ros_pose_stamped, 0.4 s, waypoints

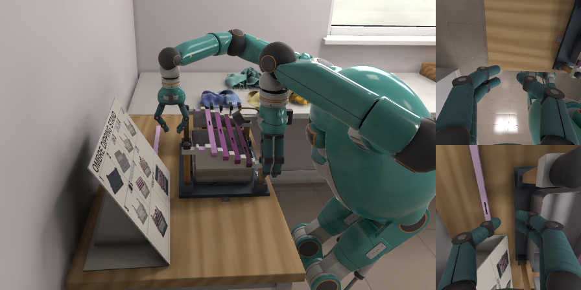R 613 -108 114, -1 0 -100, -100 -1 1, 25, tips 0 -22 145, 12 20 146, -12 20 147. L 388 367 229, 0 0 -100, 1 -100 0, 27, tips 0 23 146, 12 -22 147, -12 -21 146. Base. Camera 562 1111 648, -8 -89 -44, -100 7 3
right_pose: {position: {x: 0.6130, y: -0.1081, z: 0.1141}, orientation: {x: 0.710, y: -0.704, z: -0.006, w: 0.004}}
right_gripper: {position: 0.0248}
right_thumb: {thumb_x: 0.0000, thumb_y: -0.0218, thumb_z: 0.1450}
right_index: {index_x: 0.0115, index_y: 0.0200, index_z: 0.1465}
right_middle: {middle_x: -0.0115, middle_y: 0.0201, middle_z: 0.1465}
left_pose: {position: {x: 0.3878, y: 0.3672, z: 0.2289}, orientation: {x: 1.000, y: 0.005, z: 0.000, w: 0.000}}
left_gripper: {position: 0.0270}
left_thumb: {thumb_x: 0.0000, thumb_y: 0.0226, thumb_z: 0.1456}
left_index: {index_x: 0.0115, index_y: -0.0216, index_z: 0.1468}
left_middle: {middle_x: -0.0115, middle_y: -0.0213, middle_z: 0.1465}
base: {forward: 0.0000, left: 0.0000, turn_left: 0.000}

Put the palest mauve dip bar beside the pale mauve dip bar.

right_pose: {position: {x: 0.6778, y: -0.1518, z: 0.0572}, orientation: {x: 0.711, y: -0.704, z: -0.002, w: -0.001}}
right_gripper: {position: 0.0249}
right_thumb: {thumb_x: 0.0000, thumb_y: -0.0220, thumb_z: 0.1450}
right_index: {index_x: 0.0115, index_y: 0.0195, index_z: 0.1465}
right_middle: {middle_x: -0.0115, middle_y: 0.0196, middle_z: 0.1465}
left_pose: {position: {x: 0.3877, y: 0.3673, z: 0.2291}, orientation: {x: 1.000, y: 0.004, z: -0.001, w: 0.000}}
left_gripper: {position: 0.0272}
left_thumb: {thumb_x: 0.0000, thumb_y: 0.0226, thumb_z: 0.1457}
left_index: {index_x: 0.0115, index_y: -0.0219, index_z: 0.1463}
left_middle: {middle_x: -0.0115, middle_y: -0.0214, middle_z: 0.1460}
base: {forward: 0.0002, left: 0.0000, turn_left: 0.000}
